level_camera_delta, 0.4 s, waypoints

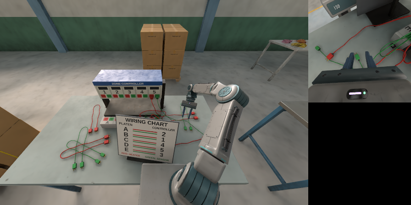R 250 646 497, -25 71 -66, -90 8 43, 35. Base. Camera 766, 0 70 71, 100 0 0

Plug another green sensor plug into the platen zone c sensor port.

R516560483493455512500 B500500500
